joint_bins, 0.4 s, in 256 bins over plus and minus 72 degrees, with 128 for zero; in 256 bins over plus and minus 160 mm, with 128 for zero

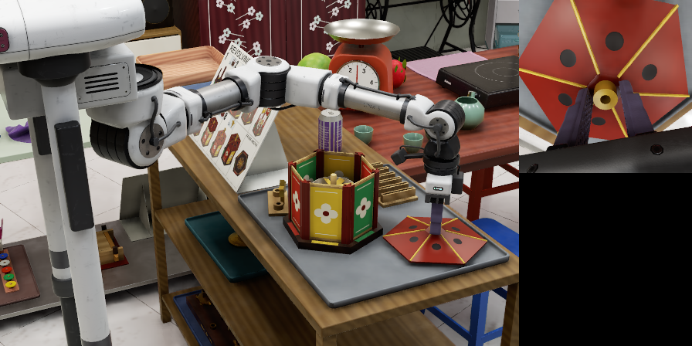R joints -31 90 96 82 -90 -84 -14, 821 -97 54, 0 0 -100, 59 81 0, 30. Torso joints 581. Base. Camera -50 -1342 894, 33 84 -44, 93 -38 -2

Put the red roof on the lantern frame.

128 129 127 128 127 126 128 42 128 128 128 128
